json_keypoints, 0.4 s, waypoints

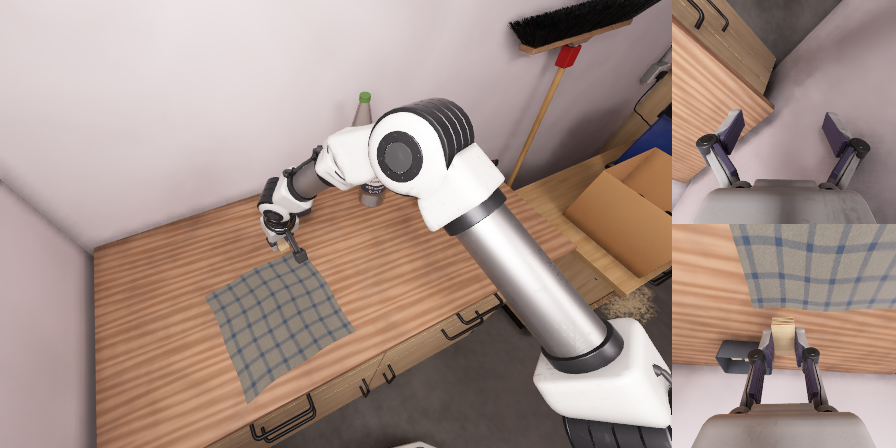R 640 -495 95, 21 -15 -97, 58 82 0, 25. L 661 96 148, 0 0 -100, 0 100 0, 96. Camera 370 -128 744, 19 -57 -80, -95 -33 1
{"right": {"points": [615.2, -477.4, 211.2, 627.2, -513.6, 95.3, 653.1, -477.1, 95.2]}, "left": {"points": [661.3, 96.1, 267.6, 661.1, 154.5, 147.7, 661.2, 38.5, 147.4]}}

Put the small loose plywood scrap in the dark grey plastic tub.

{"right": {"points": [648.6, -589.5, 205.7, 670.3, -633.0, 94.8, 692.8, -609.4, 94.7]}, "left": {"points": [660.9, 96.5, 267.8, 660.8, 154.7, 147.9, 660.8, 38.7, 147.6]}}
